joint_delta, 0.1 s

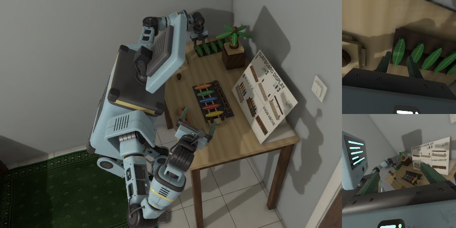R joints 48 70 29 125 -40 61 0, 361 -278 436, 33 94 -7, 86 -33 -39, 110. L joints 118 93 -96 78 -88 83 93, 367 693 48, 0 0 -100, 95 30 0, 44. Torso joints 386. Base. Camera 373 -1097 1379, -10 66 -74, 99 4 -10

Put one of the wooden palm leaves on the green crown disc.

L499500499500500498500500 B500500500
